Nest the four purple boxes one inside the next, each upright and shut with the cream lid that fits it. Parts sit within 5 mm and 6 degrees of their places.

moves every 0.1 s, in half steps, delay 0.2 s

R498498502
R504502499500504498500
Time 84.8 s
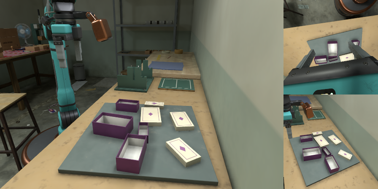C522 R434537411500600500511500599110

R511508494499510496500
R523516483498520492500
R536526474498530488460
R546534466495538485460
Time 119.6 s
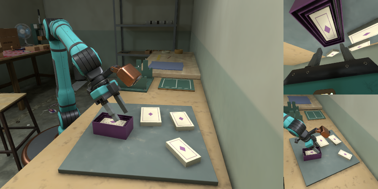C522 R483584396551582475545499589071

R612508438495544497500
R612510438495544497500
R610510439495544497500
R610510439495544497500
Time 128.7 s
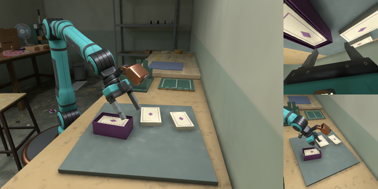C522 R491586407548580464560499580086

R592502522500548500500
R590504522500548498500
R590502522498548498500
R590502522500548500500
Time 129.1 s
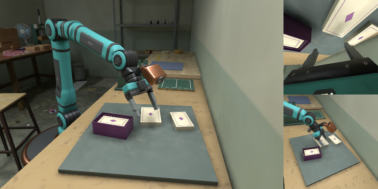C522 R507586410536580453580500560086

R590504522500548500500
R590504522500548500500
R588506523500546500500
R589508525500546500500
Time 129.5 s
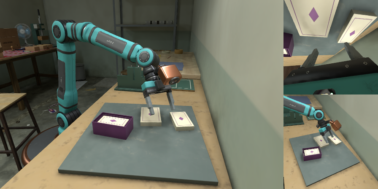C522 R522588414521580445593500536086

R578514523500542500500
R561518518500532500500
R539516512500522500500
R518508507
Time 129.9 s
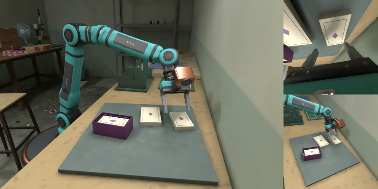C522 R536590417507581441599500512086

R507502505
hold
hold
hold
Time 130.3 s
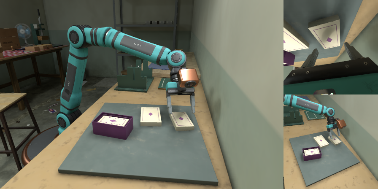C522 R538592418504581441600500507086

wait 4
R498510500
R498522500
R498530502
R498530502
hold
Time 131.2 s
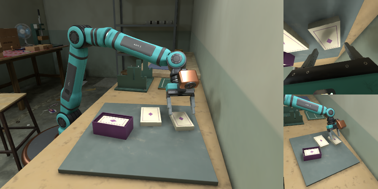C522 R538594418504581441600500507086

hold
R498500502
hold
R498498502498500500497
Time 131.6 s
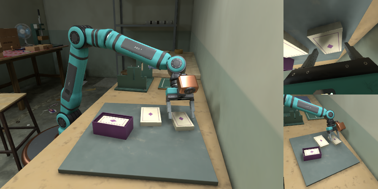C522 R538598418504581441600500507086

hold
R498496502500500500497
hold
R498496500500500500497
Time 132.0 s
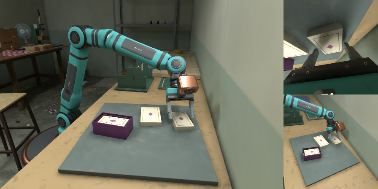C522 R538598418504580440600500507080

hold
R498496502500500500497
R498496502
R498496502500500498497
